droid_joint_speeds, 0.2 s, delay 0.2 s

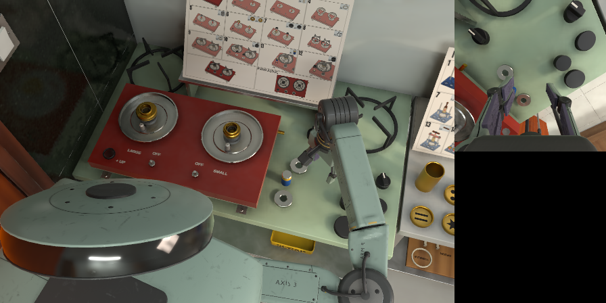R joints 86 99 -75 116 -75 99 -117, 603 -187 870, 0 1 -100, -51 -86 -1, 60. Torso joints 570. Base. Camera 32 -237 1918, 43 24 -87, 41 -91 -5

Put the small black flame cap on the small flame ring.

[0.16, -0.10, -0.12, -0.42, -0.20, 0.00, -0.61, 0.50, 0.000, 0.000, 0.000, 0.00]
